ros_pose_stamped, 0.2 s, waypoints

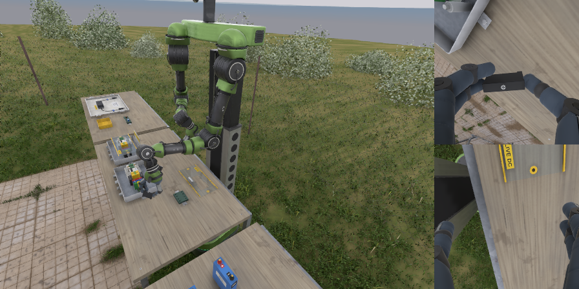R 118 -46 1017, 4 8 -100, 98 -19 3, 126, tips 0 -75 146, 12 74 147, -12 74 147. L 535 149 996, 24 -18 -95, -46 85 -27, 38, tips 0 28 145, 12 -22 145, -12 -33 147. Base. Camera 814 943 1800, -58 -62 -54, -75 66 4
right_pose: {position: {x: 0.1183, y: -0.0460, z: 1.0169}, orientation: {x: -0.770, y: -0.636, z: -0.042, w: 0.018}}
right_gripper: {position: 0.1261}
right_thumb: {thumb_x: 0.0000, thumb_y: -0.0749, thumb_z: 0.1456}
right_index: {index_x: 0.0115, index_y: 0.0737, index_z: 0.1467}
right_middle: {middle_x: -0.0115, middle_y: 0.0737, middle_z: 0.1467}
left_pose: {position: {x: 0.5346, y: 0.1489, z: 0.9957}, orientation: {x: -0.251, y: 0.956, z: -0.119, w: 0.092}}
left_gripper: {position: 0.0384}
left_thumb: {thumb_x: 0.0000, thumb_y: 0.0280, thumb_z: 0.1446}
left_index: {index_x: 0.0115, index_y: -0.0219, index_z: 0.1450}
left_middle: {middle_x: -0.0115, middle_y: -0.0330, middle_z: 0.1466}
base: {forward: 0.0000, left: 0.0000, turn_left: 0.000}

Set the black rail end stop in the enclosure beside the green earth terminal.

right_pose: {position: {x: 0.1182, y: -0.0459, z: 1.0169}, orientation: {x: -0.770, y: -0.636, z: -0.042, w: 0.018}}
right_thumb: {thumb_x: 0.0000, thumb_y: -0.0748, thumb_z: 0.1456}
right_index: {index_x: 0.0115, index_y: 0.0736, index_z: 0.1468}
right_middle: {middle_x: -0.0115, middle_y: 0.0736, middle_z: 0.1468}
left_pose: {position: {x: 0.5338, y: 0.1240, z: 0.9998}, orientation: {x: -0.040, y: 0.996, z: -0.066, w: 0.049}}
left_gripper: {position: 0.0239}
left_thumb: {thumb_x: 0.0000, thumb_y: 0.0192, thumb_z: 0.1426}
left_index: {index_x: 0.0115, index_y: -0.0216, index_z: 0.1449}
left_middle: {middle_x: -0.0115, middle_y: -0.0190, middle_z: 0.1435}
